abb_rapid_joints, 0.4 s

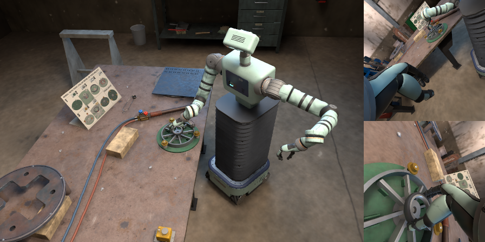R joints 32 6 -24 104 37 -151 110, 476 -165 75, -14 -21 -97, 83 -56 1, 72, tips 13 -1 105, 20 83 106, 5 83 105. L joints -33 74 51 102 145 -99 -26, 299 519 242, 0 0 -100, -64 77 0, 19, tips 13 -24 104, 18 -56 106, 3 -55 105. Torso joints 230. Base. Camera 1231 957 1361, -43 -61 -67, -78 63 -7
T_ROB_R: MoveAbsJ [31.9,6.3,-24.3,103.9,36.7,-151.4,110.5], vmax, fine, tool0;
T_ROB_R: g_MoveTo 71.6;
T_ROB_R: Set_thumb [12.7,-1.1,105.0];
T_ROB_R: Set_index [19.9,82.7,106.0];
T_ROB_R: Set_middle [4.8,83.5,105.5];
T_ROB_L: MoveAbsJ [-33.0,74.3,51.2,102.3,145.3,-99.0,-26.3], vmax, fine, tool0;
T_ROB_L: g_MoveTo 18.6;
T_ROB_L: Set_thumb [12.8,-24.2,104.1];
T_ROB_L: Set_index [17.9,-55.7,105.7];
T_ROB_L: Set_middle [3.2,-55.1,104.8];
Set_torso [229.8];
Set_base [0.0,0.0,0.0];

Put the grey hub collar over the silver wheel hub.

T_ROB_R: MoveAbsJ [31.8,7.8,-26.8,101.8,35.3,-148.6,110.7], vmax, fine, tool0;
T_ROB_R: g_MoveTo 56.9;
T_ROB_R: Set_thumb [13.5,33.9,102.1];
T_ROB_R: Set_index [17.3,64.0,107.7];
T_ROB_R: Set_middle [5.9,66.3,104.5];
T_ROB_L: g_MoveTo 19.1;
T_ROB_L: Set_thumb [12.9,-23.6,104.2];
T_ROB_L: Set_index [17.9,-55.8,105.7];
T_ROB_L: Set_middle [3.7,-55.3,104.8];
Set_base [0.1,0.0,0.0];
